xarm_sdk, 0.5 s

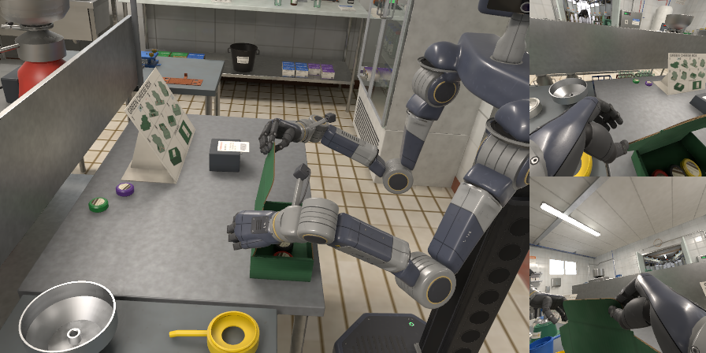R 541 -81 275, 34 89 -30, 73 -4 68, 0, tips 20 42 123, 19 55 127, 4 50 125, -12 47 121, -27 49 109. L 594 205 226, -3 -66 -75, -100 5 -1, 29, tips 15 -24 124, 21 -69 125, 4 -69 126, -12 -69 122, -27 -71 109. Base. Camera 628 972 840, -6 -85 -53, -100 3 6
right.set_servo_cartesian([541.1, -81.1, 275.1, 114.0, -41.7, 142.7])
right.set_gripper_position(0)
right.move_thumb(20.0, 42.4, 123.2)
right.move_index(19.0, 55.3, 126.9)
right.move_middle(4.1, 50.4, 124.9)
right.move_ring(-12.0, 47.2, 121.1)
right.move_little(-27.2, 48.9, 109.4)
left.set_servo_cartesian([593.7, 205.1, 226.0, -179.2, -41.6, -93.6])
left.set_gripper_position(260)
left.move_thumb(14.8, -24.5, 124.2)
left.move_index(21.5, -68.6, 125.4)
left.move_middle(4.0, -69.2, 125.6)
left.move_ring(-12.2, -69.5, 121.6)
left.move_little(-27.4, -71.4, 109.1)
base.move(0.0, 0.0, 0.0)

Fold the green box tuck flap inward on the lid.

right.set_servo_cartesian([530.2, -79.8, 246.0, 102.0, -23.3, 148.9])
right.set_gripper_position(3)
right.move_thumb(17.6, 55.0, 118.5)
right.move_index(19.6, 38.8, 121.3)
right.move_middle(4.4, 47.5, 123.5)
right.move_ring(-12.0, 46.2, 121.1)
right.move_little(-27.2, 48.8, 109.4)
left.set_servo_cartesian([594.5, 205.2, 225.6, -179.2, -41.6, -93.5])
left.set_gripper_position(262)
left.move_thumb(14.6, -24.7, 125.0)
left.move_index(21.5, -68.8, 125.5)
left.move_middle(4.1, -69.4, 125.7)
left.move_ring(-12.3, -70.2, 121.7)
left.move_little(-27.4, -71.2, 109.0)
base.move(0.1, -0.2, 0.0)
